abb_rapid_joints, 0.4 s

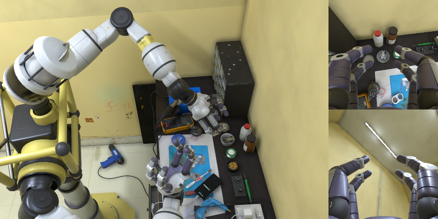R joints 59 49 -86 115 63 99 -35, 540 -300 500, 0 0 100, -85 -53 0, 90, tips 29 -58 235, 29 58 234, -29 58 235, -29 -58 234. L joints 113 21 -123 99 -119 43 -11, 895 54 174, 65 -23 -72, -33 -94 0, 75, tips 30 50 235, 29 -50 234, -29 -50 234, -29 50 234. Torso joints 581. Camera 437 -926 1488, 10 66 -75, 98 -21 -6
T_ROB_R: MoveAbsJ [58.7,49.0,-85.7,115.0,63.0,98.5,-35.1], vmax, fine, tool0;
T_ROB_R: g_MoveTo 89.8;
T_ROB_R: Set_thumb [29.3,-57.8,234.5];
T_ROB_R: Set_index [29.5,57.6,234.4];
T_ROB_R: Set_middle [-29.5,57.5,234.5];
T_ROB_R: Set_ring [-29.5,-57.5,234.5];
T_ROB_L: MoveAbsJ [113.3,21.2,-123.3,99.1,-119.2,42.7,-11.4], vmax, fine, tool0;
T_ROB_L: g_MoveTo 75.3;
T_ROB_L: Set_thumb [29.6,50.4,235.3];
T_ROB_L: Set_index [29.5,-50.5,234.2];
T_ROB_L: Set_middle [-29.5,-50.2,234.4];
T_ROB_L: Set_ring [-29.5,50.5,234.2];
Set_torso [580.6];

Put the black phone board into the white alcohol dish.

T_ROB_R: MoveAbsJ [58.6,48.9,-85.6,115.0,63.1,98.6,-35.1], vmax, fine, tool0;
T_ROB_R: g_MoveTo 90.1;
T_ROB_R: Set_thumb [29.3,-57.3,234.6];
T_ROB_R: Set_index [29.5,57.3,234.5];
T_ROB_R: Set_middle [-29.5,57.5,234.4];
T_ROB_R: Set_ring [-29.5,-57.4,234.5];
T_ROB_L: MoveAbsJ [114.3,21.7,-123.1,100.0,-117.6,43.2,-12.4], vmax, fine, tool0;
T_ROB_L: g_MoveTo 74.9;
T_ROB_L: Set_thumb [29.3,50.3,234.3];
T_ROB_L: Set_index [29.5,-50.3,234.3];
T_ROB_L: Set_middle [-29.5,-50.0,234.5];
T_ROB_L: Set_ring [-29.5,50.2,234.3];
